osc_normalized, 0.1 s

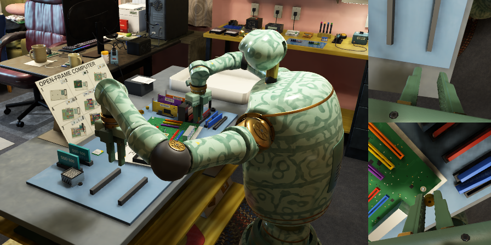R 452 -162 899, 0 -2 -100, -35 -94 2, 15. L 438 417 1002, -1 0 -100, -100 6 1, 26. Base. Camera -182 1174 1595, 42 -80 -44, -88 -47 2

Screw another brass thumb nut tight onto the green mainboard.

[0.000, 0.007, -0.017, 0.000, 0.000, 0.000, 1.00, 0.000, 0.000, 0.000, 0.000, 0.000, 0.000, 0.52, 0.000, 0.000, 0.000]
